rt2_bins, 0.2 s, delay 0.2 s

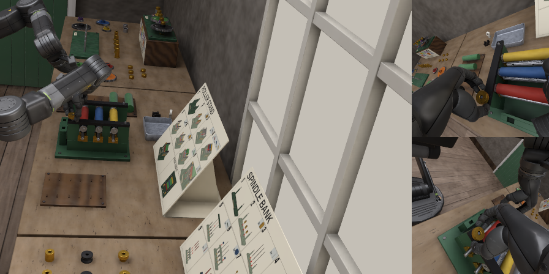R 524 -87 141, 0 1 -100, -46 89 1, 33, tips 15 23 124, 24 71 125, 6 70 125, -10 41 65, -21 39 59. L 525 70 141, 1 0 -100, -77 -64 0, 32, tips 15 -24 124, 24 -70 125, 6 -71 125, -10 -40 66, -21 -39 59. Base. Camera 559 -1701 918, 22 87 -45, 97 -17 15

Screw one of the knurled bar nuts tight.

0 128 128 128 128 128 128 167 128 128 128 128 128 128 128 128 128 128 128 128 128 128 128 128 127 128 128 128 128 171 128 128 128 128 128 128 128 128 128 128 128 128 128 128 128 128 128 128
